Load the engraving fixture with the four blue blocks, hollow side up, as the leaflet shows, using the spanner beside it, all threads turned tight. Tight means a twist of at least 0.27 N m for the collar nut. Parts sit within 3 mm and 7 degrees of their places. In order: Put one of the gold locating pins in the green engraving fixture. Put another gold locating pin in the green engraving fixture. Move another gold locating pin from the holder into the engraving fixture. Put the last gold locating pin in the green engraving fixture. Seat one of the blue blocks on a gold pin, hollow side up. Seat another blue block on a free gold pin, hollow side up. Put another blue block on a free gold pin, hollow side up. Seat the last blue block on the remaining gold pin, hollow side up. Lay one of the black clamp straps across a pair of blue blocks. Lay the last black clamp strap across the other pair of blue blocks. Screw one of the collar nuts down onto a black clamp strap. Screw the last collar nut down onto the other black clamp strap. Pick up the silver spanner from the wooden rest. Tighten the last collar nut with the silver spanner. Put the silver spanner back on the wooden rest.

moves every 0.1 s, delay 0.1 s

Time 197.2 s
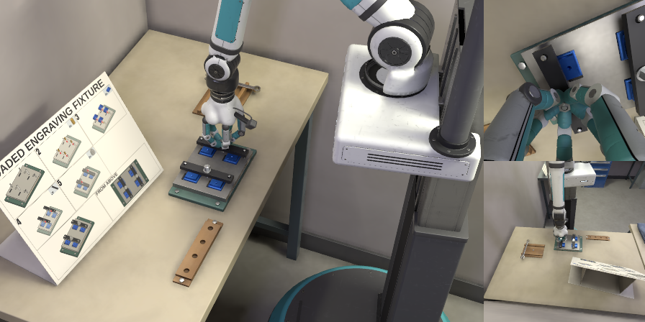C545 R495826600500600500403499523010t500488645i511495645m509509645r492511645l488496645e522665590

R501499501500551500500
R501499501500551500500
R501499501500551501500
R501499501500552501500m491494495r506493495
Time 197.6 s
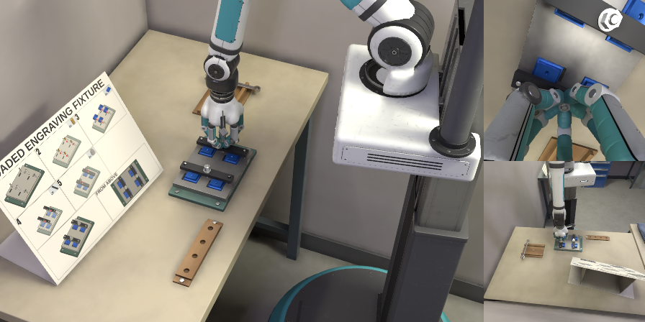C545 R495826600500600501445499584010t500488645i511495645m509509645r492511645l488496645e522666590

R501499501499553500500
R501499501499553500500
R501499501500553500500
R501499501500553500500
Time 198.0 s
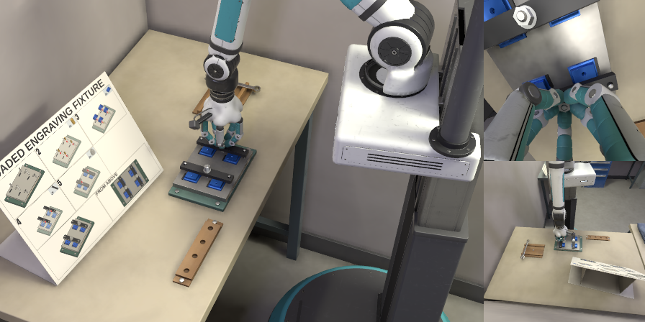C545 R495826600500600500521500598010t500487645i511495645m509509645r493511645l488496645e522666590

R501499501500553500500
R501499501500553501500
R501499501500553501500
R501499501500553500500
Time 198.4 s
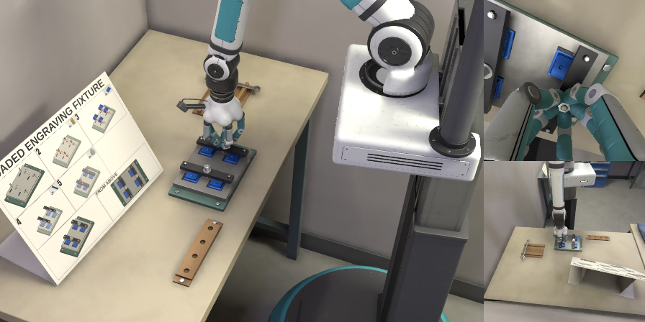C545 R495826600500600500584500554010t500487645i511495645m508510645r492511645l488496645e522666590

R501499501500553500500
R501499501500548500500
R501499501500529500500
R501499501500510500500i493505496l509504495
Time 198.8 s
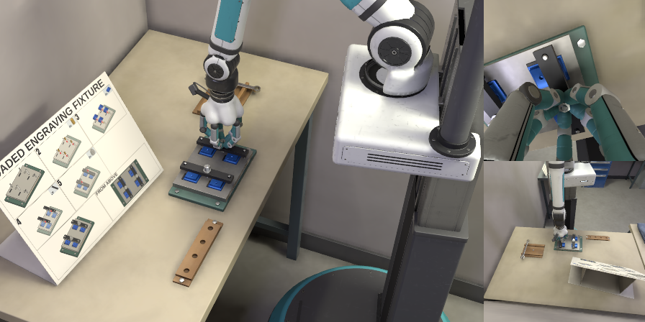C545 R495826600500600500599500485010t500488645i511496644m508510645r492511645l488496645e522666590

hold
hold
Rt500503498i495503497m495495496r505494496l506503496
R501498501500496500500t500501500i498501499m498498499r502498499l502501499
R501498501500478500500t500499500i501500500m500501500r500501500l499500500
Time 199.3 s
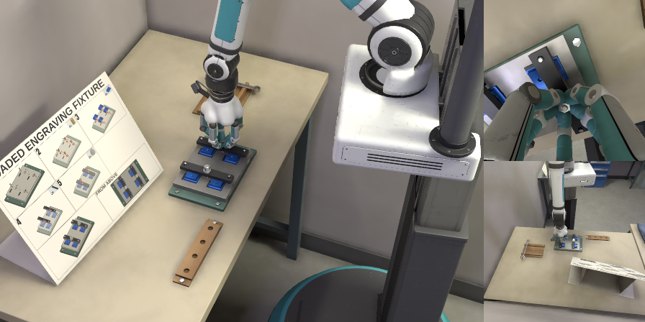C545 R495826600500600500598500482010t500488645i511496645m508510646r492511646l488496645e522666590

R501498501500458500500m500501500
R501499500500448500500t500499499m501501499r500501499l500500499
R502499500500446500500t500499500i501499500m501501500l500501499
R502499500500446500500t500498500i502499500m502501500r499501500l499501499
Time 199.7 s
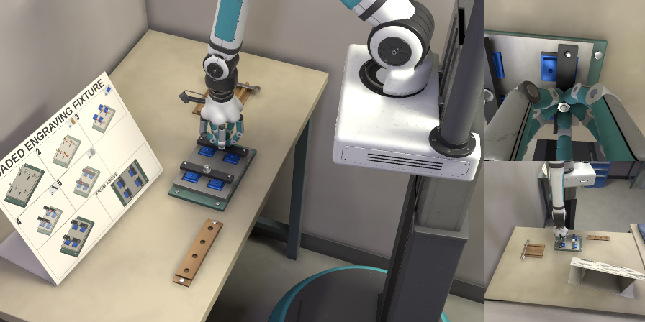C545 R494826600500600500595500532013t500486645i512496645m508511646r491513646l486494646e522665590

R502499500500446500500t500498500r499501500
R501500500500446500500m501501500
R501500501500446500500l499500500
R501499501500447500500t500499501i502499501m501502501r499501501l498499501
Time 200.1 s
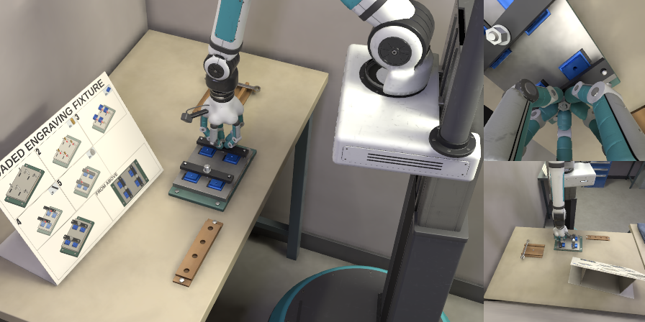C545 R495826600500600500542500591016t500484645i514495645m510512646r491513645l485495645e522665590

R501499500500448500500t500499501i503499501m501502501
R501499500500448500500t500499501r499501501
R501500500500448500500t500499501m501502501l499499501
R501499501500449500500t500498501i502500501r499501501l499500501
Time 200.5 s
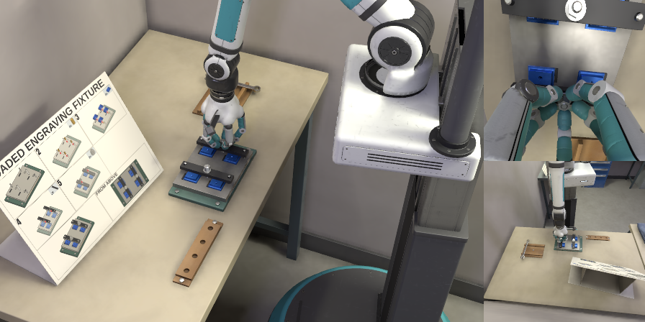C545 R495826600500600500457499590019t500482646i517494646m511514646r490514646l483494646e522665590

R501499500500449500500r499501500
R501499500500449500500m500501500r499501500l499500500
R501500500500449500500
R501499501500449500500
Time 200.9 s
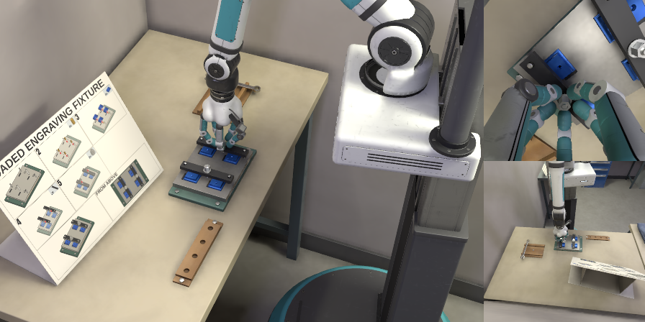C545 R495826600500600500406499535022t500481647i518494647m511515647r489515646l482494646e522665590

R501499501500448500500
R501499500500448500500
R501500500500449500500
R501499500500449501500
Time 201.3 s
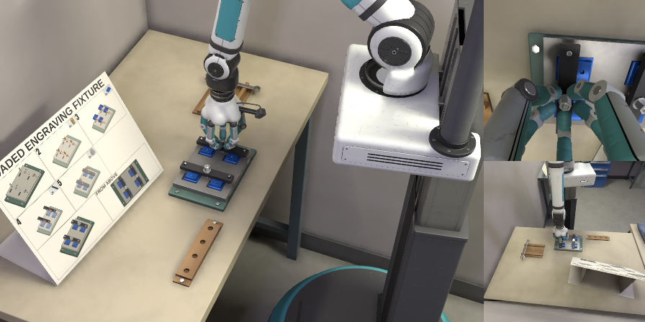C545 R495826600500600500408500460022t500481647i518494647m511515647r489516646l482494646e522665590

R501499500500449501500
R501499500501449500500
R501500500501448500500
R501499500500448500500
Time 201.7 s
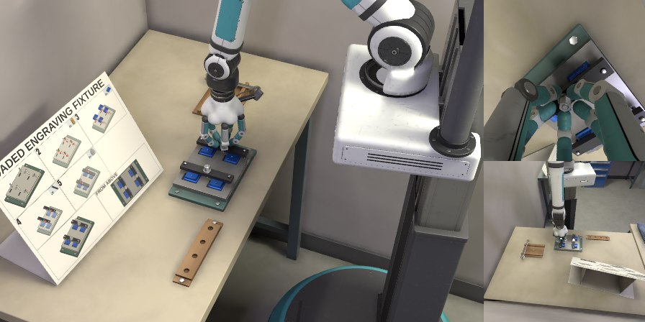C545 R495826600499600500461500408022t500481647i518494647m511515647r489516646l482494646e522665590

R501499501500448500500
R501499501500449500500
R501500500500466500500
hold
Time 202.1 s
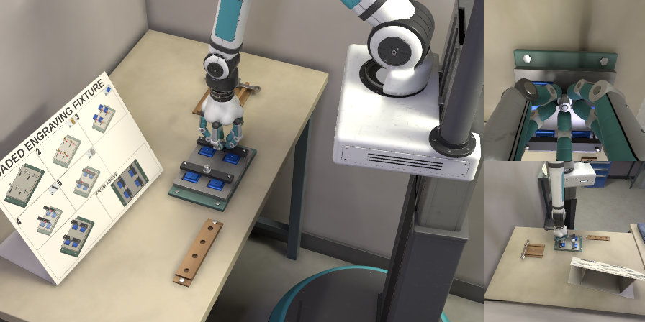C545 R495826600500600500534500406022t500481647i518494647m511515647r489516646l482494646e522665590

R501499500
hold
Rt500501500i499500500m499499500r501499500l501500500
Rt500505500i495502500m497496500r503496500l504501500
R501500500
Rt500505500m497496500r503496500l504501500
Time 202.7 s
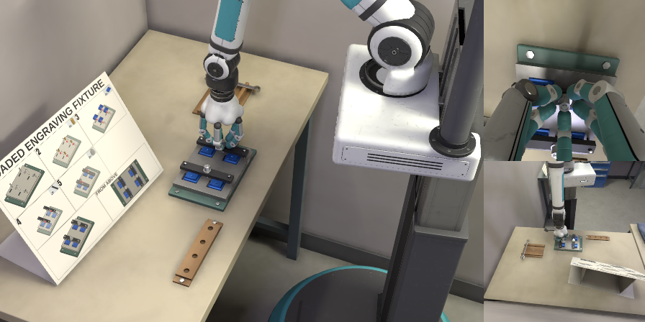C545 R495826600500600500538500407020t500482647i517494647m511515647r489515647l483494646e522665590

R501500501500502500500t500502499i496501498m497497498r502497499l503501499
R501500501500520500500t500505497i492502495m495493495r505494495l507502496
R501500501500541500500t500505497i491503495m494492495r505493495l508503496
R500499500500551501500t500506497i491503495m494492494r506492494l508503495
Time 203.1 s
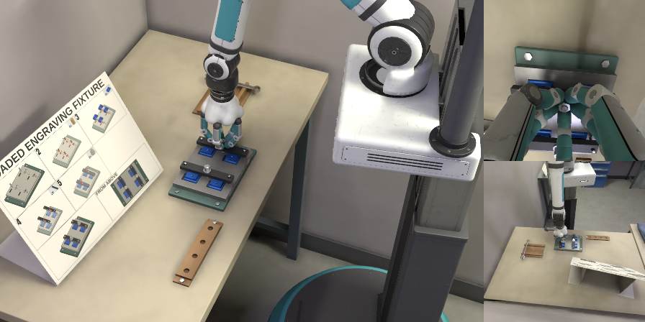C545 R495826600500600500534500406012t500486646i513496646m508512647r491512647l486495646e522666590

R500499500500552501500t500506497i491504495m492491494r506491494l509503495
R500499501500551500500i490504494m492491493
R500499501500551500500i491505494
R500499501500552500500l508502495
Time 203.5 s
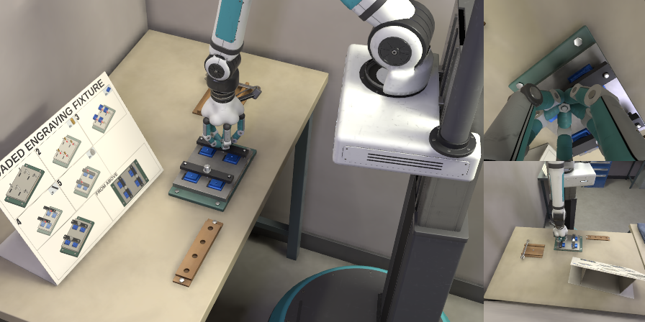C545 R495826600499600500453500412010t500488645i511496645m509510646r492511645l488496645e522666590

R500499501500552501500
R500499501500552501500
R500499501499551500500
R500499501499551500500m491492494r506492495
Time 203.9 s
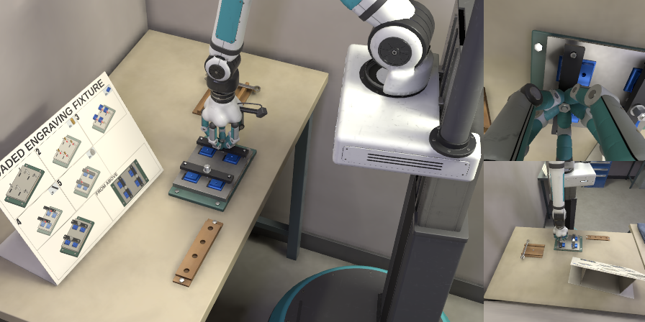C545 R495826600499600501405499470010t500488645i511496645m509510646r492511645l488496645e522666590

R501499501500552501500
R501499501500552501500
R500499502500552500500
R501499502500552500500
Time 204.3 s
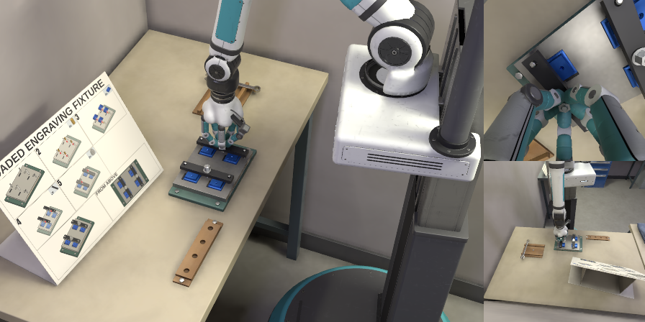C545 R495826600499600500407499536010t500488645i511496645m508510646r492511646l488496645e522666590

R501499501500551500500
R501499501499551501500
R501499501500552501500
R501499501500552500500
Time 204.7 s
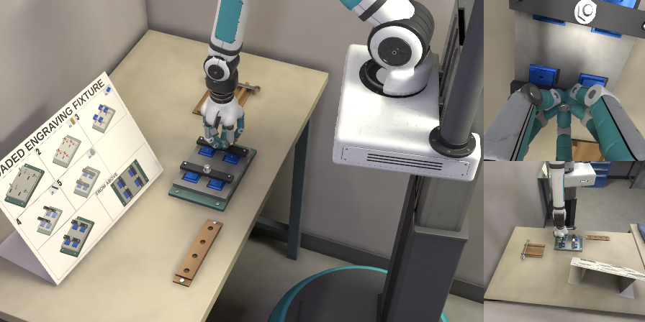C545 R495826600499600500466499594010t500488646i511496645m508510646r492510646l488495645e521666590

R501499501500552500500
R501499501500552500500t500506496i491506494l508503496
R501499501499553500500
R501499501499553501500
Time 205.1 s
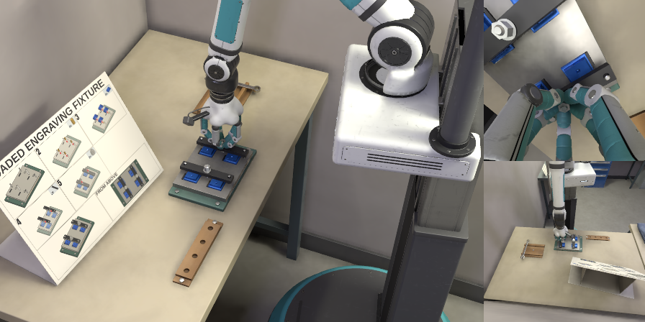C545 R494826600500600501533499594009t500488646i511496645m508510646r492510646l488495645e521666590

R501499501500553500500
R501499501500554500500
R501499501500554500500
R501499501500553500500
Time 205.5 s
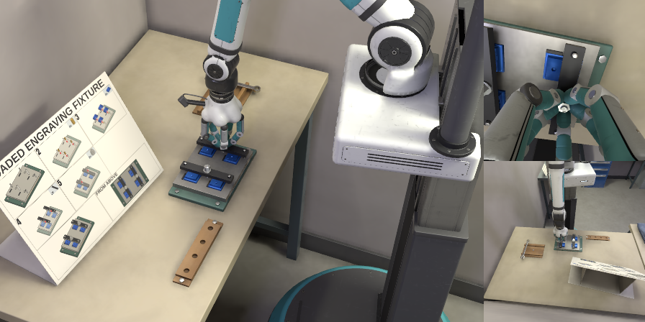C545 R494826600500600500594500533010t500488645i511496645m508510646r492510646l488495645e521666590

R501499501500538500500
R501499500500517501500
hold
hold
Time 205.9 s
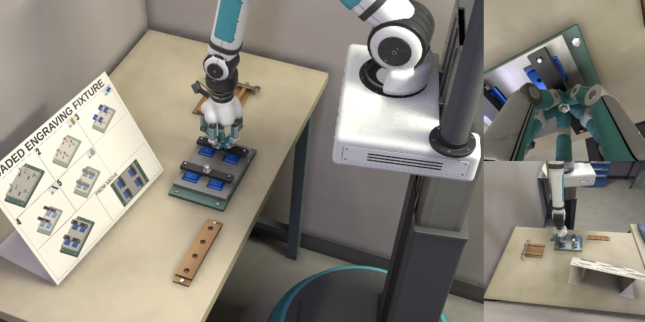C545 R495826600500600500598500479010t500488645i511496645m508510646r492511646l488496645e522666590

Rt500504498i494504496m494494495r505495496l505502497
R501498501500496500500t500501499i499501499m499499499r501499499l501500499
R501498501500478500500t500499500i501500500m500501500r500501500l499500500
R501498500501458500500m501501500
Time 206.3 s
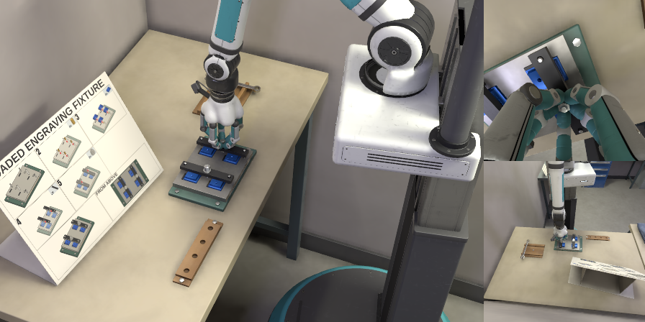C545 R495826600500600500599500485011t500487645i512496645m508511646r491511646l487495646e522666590

R501498500501448500500t500499500i501499500r500500499
R502499500500446500500t500499500i501499500m501501500r500500499l499500500
R502500501500446500500t500497500i503499500m502502500r498502500l498500500
R501500501500447500500t500497500i503499500l497500499
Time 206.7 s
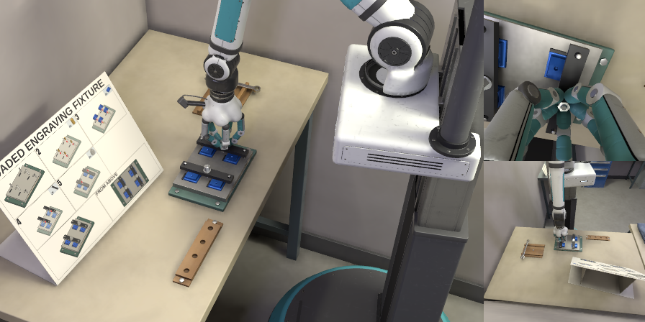C545 R494826600500600500582500558014t500485645i513496645m509512646r490512646l486495646e522665590

R501499500500447500500i502499500r499502500l498500499
R501499500500446500500i502499500m501502500l498500500
R501499500501447500500t500498501i502499501m501502500r500502500l498500501
R501500500501448500500i502499501
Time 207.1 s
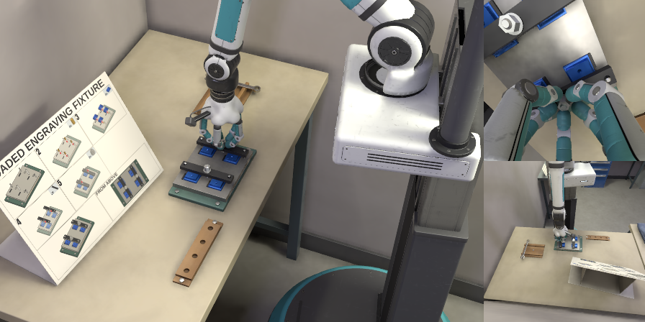C545 R495826600499600500516500599019t500483645i516495645m510514646r489514646l483495645e522665590

R501499500500449500500
R501499501500449500500i501500501
R501499501500449500500l499499501
R501500500500449500500i501500500
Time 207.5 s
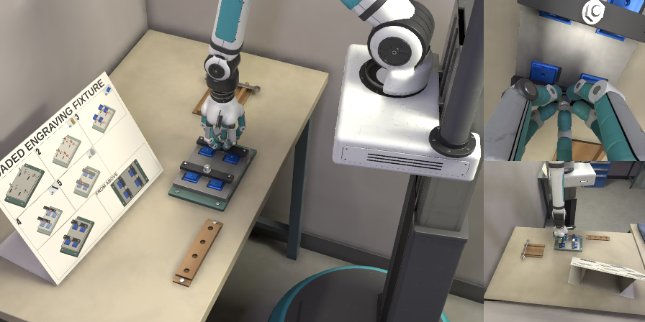C545 R495826600499600501443499582022t500481646i518494647m511515646r489516646l482495646e522665590

R501499500500449500500
R501499500501448500500t500499500
R501499501501448500500
R501500500500449500500
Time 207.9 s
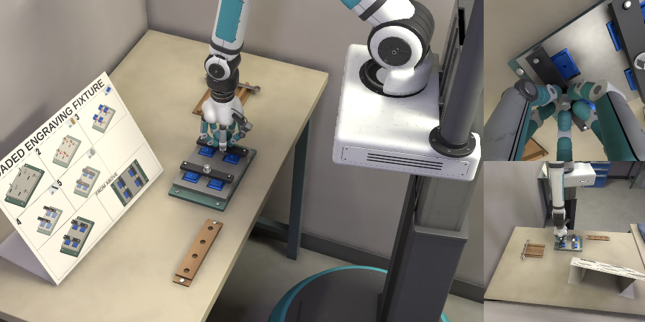C545 R495826600499600500404499529022t500481646i518494646m511515646r489516646l482494647e522665590

R501499500500449500500
R501499500500449500500
R501499501501449500500
R501500501501449500500
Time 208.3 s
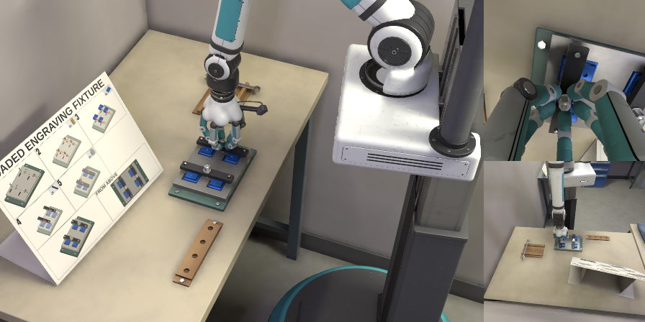C545 R495826600499600500416499446022t500480646i518494646m511515646r489516646l482494647e522665590

R501499500500449500500
R501499500500448500500
R501499500500447500500
R501500500500447500500
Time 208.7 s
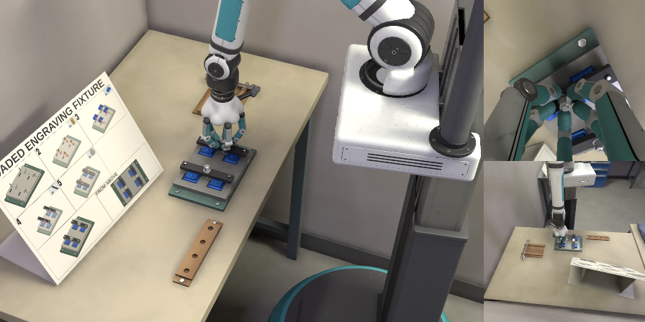C545 R495826600499600500468500405022t500480646i518494646m511515646r489516646l482494647e522665590

R501499500501447500500
R501499500501450500500
R501499500500468500500
hold
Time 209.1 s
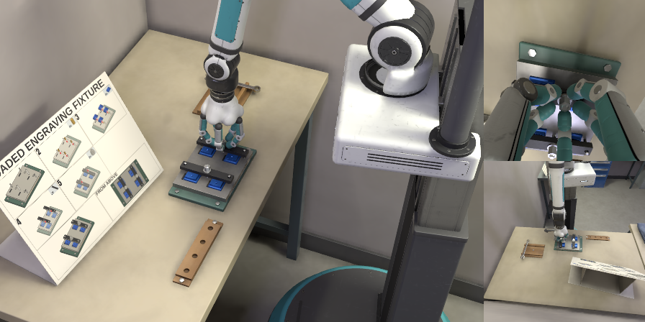C545 R494826600500600500549500413022t500480646i518494646m511515646r489516646l482494647e522666590

hold
hold
Rt500503500i497501500m499498500r501498500l503501500
R501500500t500504500i496501500m498497500r502497500l505502500
Rt500504500
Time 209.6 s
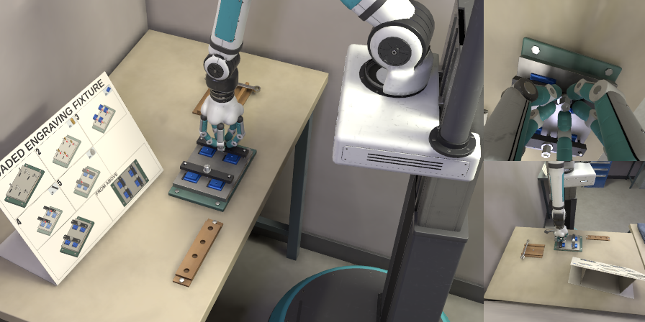C545 R495826600500600500552500415021t500482646i517494646m511515646r489515646l483494647e522666590

R501500501500503500500t500504500i496501500m497497500r502496500l504502499
R501500501500522500500t500502499i497501499m498497499r502497499l504501498
R501500500500542500500t500505497i492503496m495494496r505494496l508503496
R501499500500551500500t500507496i489504493m493491493r507490493l512504493
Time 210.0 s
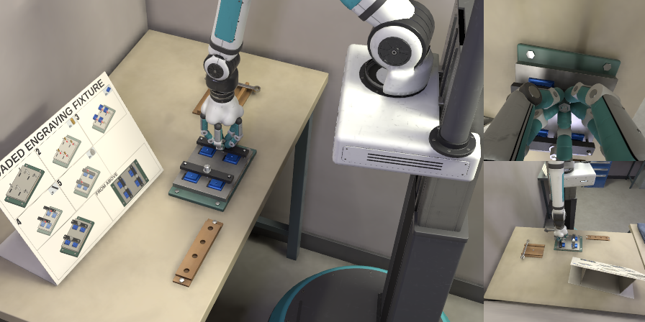C545 R495826600500600500532500405013t500486646i513495646m509512646r491512646l487496646e522666590

R501499501500553501500
R501499501500554501500r505492495l510503494
R501499500499554500500
R501499500499552500500r505494496
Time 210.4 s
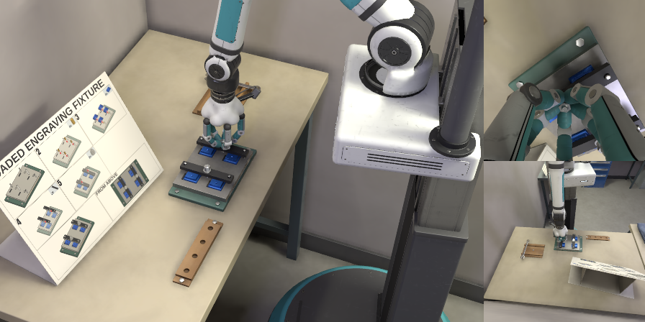C545 R495826600499600500455500411009t500488645i512495645m509510645r493510645l488497645e522666590

R501499501500551500500
R500499501500551500500
R500499501500551500500
R500499501500551500500
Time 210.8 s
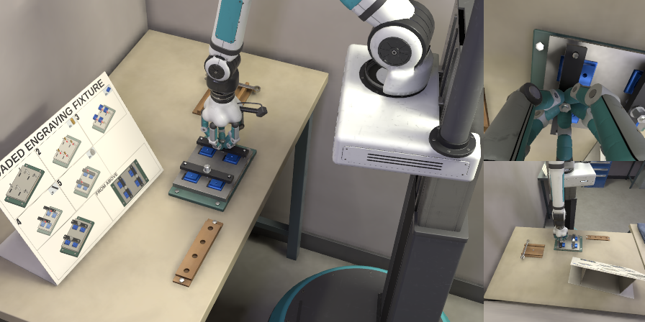C545 R495826600499600500406499467010t500488645i512495645m509510645r493510645l489497645e521666590

R500499501500551501500
R500499501499551501500
R500499501499551501500
R500499501500551500500
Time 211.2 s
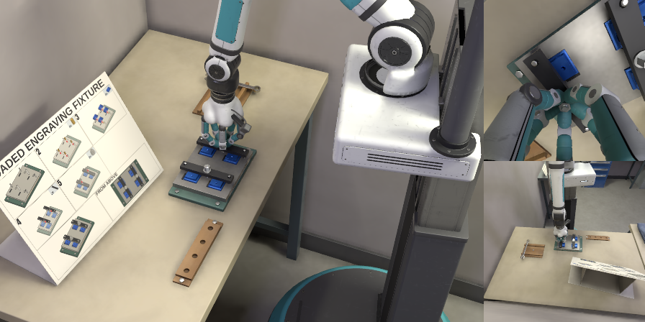C545 R495827600499600500409499541010t500488645i512495645m509510645r493510645l489497645e521666590

R500499501500551500500
R500499501500551500500
R500499501500552501500i491505495r505495497l510502495
R500499501500553501500
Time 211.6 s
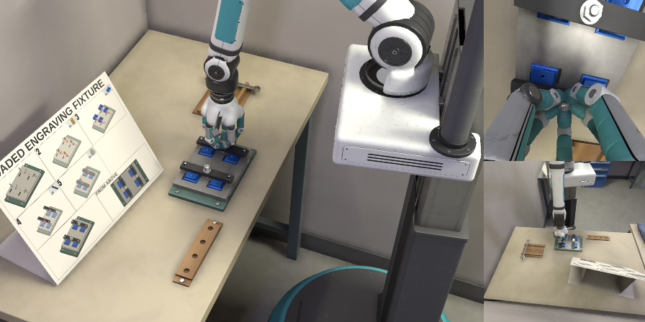C545 R495827600500600501462499593010t500488645i512495645m509510645r493510645l489496645e521666590

R501499501499553501500
R501499502499553501500
R501500502500554500500
R500500501500554500500i491506494r505496497l510502494
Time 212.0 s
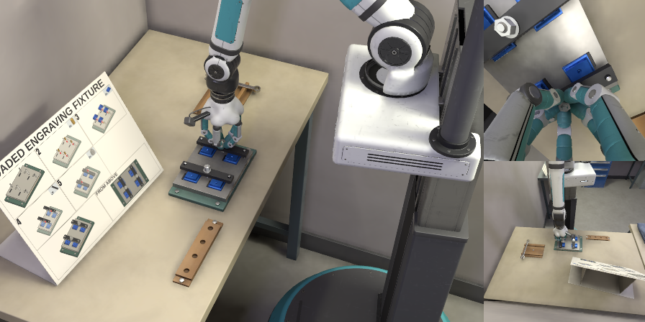C545 R495827600500600500540500592010t500487645i512495646m509510645r493510645l489496646e521666590

R501500501500553500500
R501500501500553500500
R501500501500545501500
R501500501500525501500
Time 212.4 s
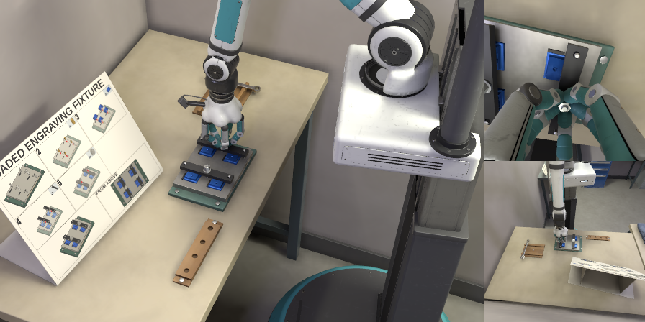C545 R495827600500600500593500537010t500487645i512495646m509510645r493511645l489497645e521666590

hold
hold
R501500501500512500500t500506496m492494495
R501500502500523500500
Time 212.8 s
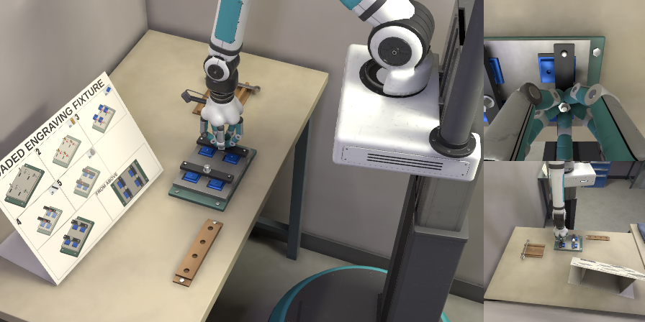C545 R495827600500600500597500524010t500487645i512495646m509510645r493511645l489497645e521666590

R501500501500518500500
hold
Rl511500494
hold
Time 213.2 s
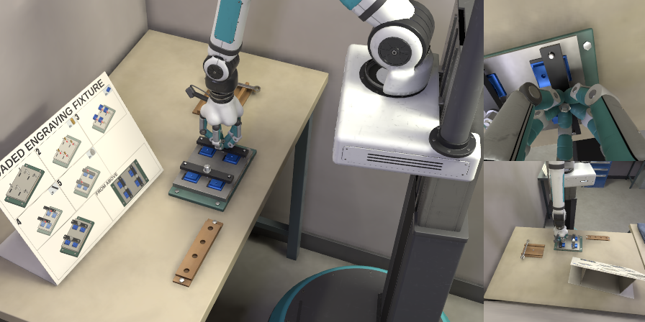C545 R494827600500600500600500501010t500488645i512495645m509511645r493511645l489497645e521666590

Rt500504498i493505495m494495496r503496497l508500495
R502499501t500501499i497502498m498498498r501499499l503500498
Rt500499500i501500500m500501500r500501500l499500500
R501498501
Rt500499500i501500500m500501500r500501500l499500500
Ri501500500m501501500r500501500
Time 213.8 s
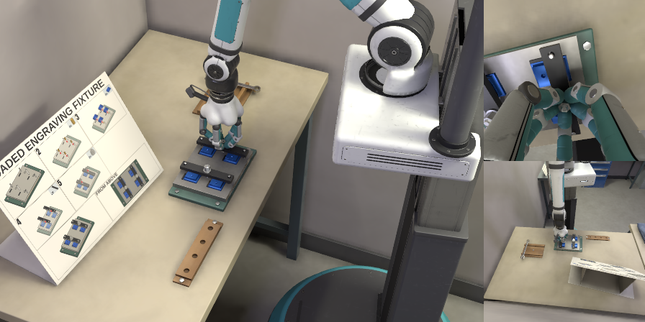C545 R494826600500600500600500501013t500486645i513495646m510512646r492512646l487496646e521666590

Rt500497500i503499500m502502500r499502500l498499500
R501497501t500493500i507498500m504506500r495506500l492497500
R501496501t500492501i508498500m504507500r495507500l491496500
R502495500t500493502i507498501m503506501r495505501
R502494500t500496501r497503501l496498501
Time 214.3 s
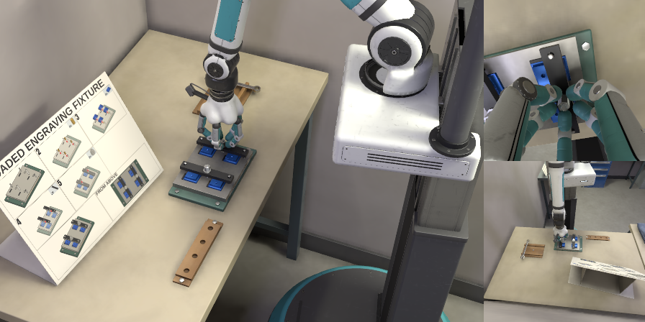C545 R494825600500600500600500501024t500480645i518493645m513516645r489517645l481494646e522665590

R501490500
R500487500t500499500
R500488500i501500500
R501492500
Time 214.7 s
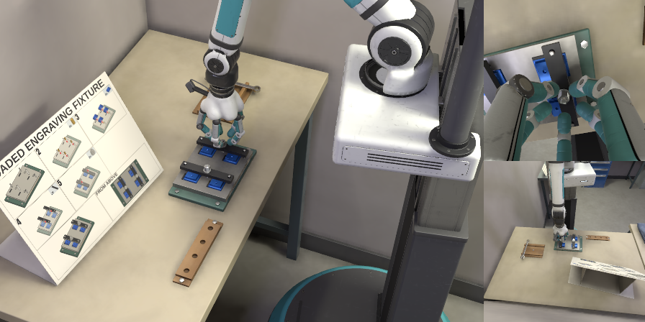C545 R494822600500600500600500501032t500476646i522492646m514519646r486519646l477492647e524662589

hold
hold
hold
Rt500496502i505499502m502503502r498503502l495499502
Rt500481506i520494505m511516506r489516506l477493506
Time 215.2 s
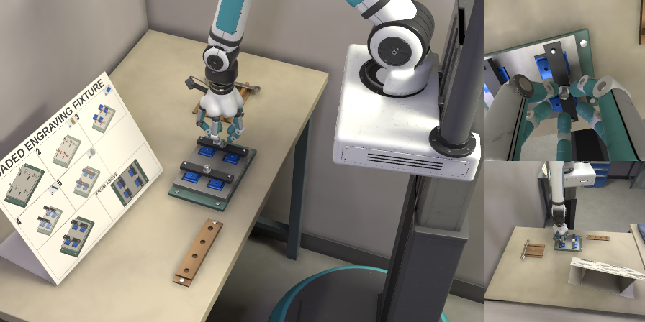C545 R494820600500600500600500501032t500476646i523492646m514519646r486519646l477492647e525661588

Rt500462506i559481501m524534506r475534506l441481501
Rt500444500i575476488m531542501r470542500l426476488
Rt500453495i568478478m529539495r471539495l433478477
hold
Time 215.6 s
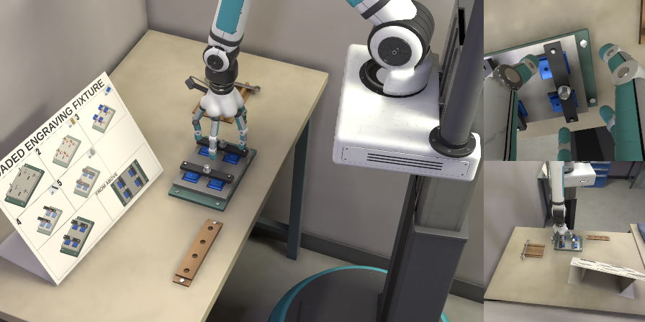C545 R494820600500600500600500501121t500429652i584473647m539554653r461554652l415473648e525661589

Rt500489496i518494487m509513495l483494487
Ri507497494l493498494
Ri503499497
Rr500501499
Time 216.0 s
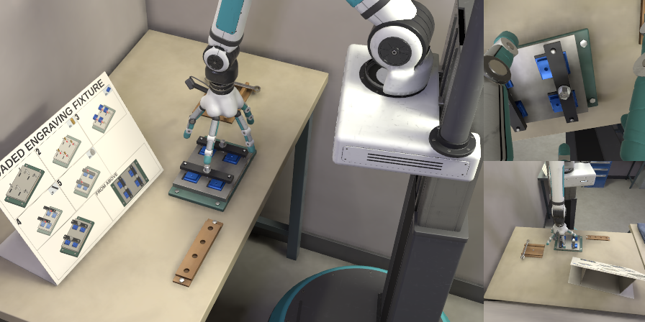C545 R494820600500600500600500501158t500410647i612463630m552573647r447572647l388463630e525661589

R502499504500499500500t500506500m498497500r502498500
R502500509500496500500t500510500m496494500r504495500
R502501517500492500500t500512500m495492500r506492500
R502502526500488500500t500509499m494492499r506492499
